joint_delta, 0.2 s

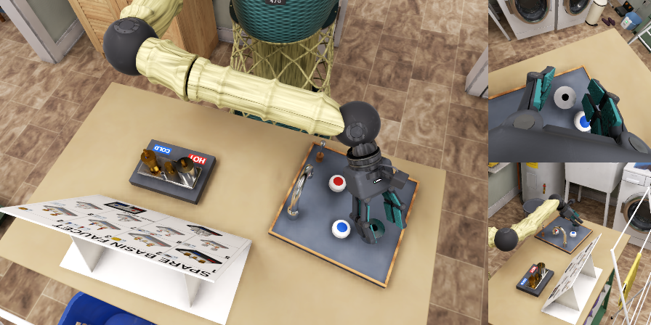R joints 95 7 83 89 61 58 58, 819 305 95, 54 38 -75, 58 -82 0, 61. Torso joints 603. Camera 1110 117 834, -47 -14 -87, -17 98 -7

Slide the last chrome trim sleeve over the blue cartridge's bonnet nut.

R500501500501500500500500
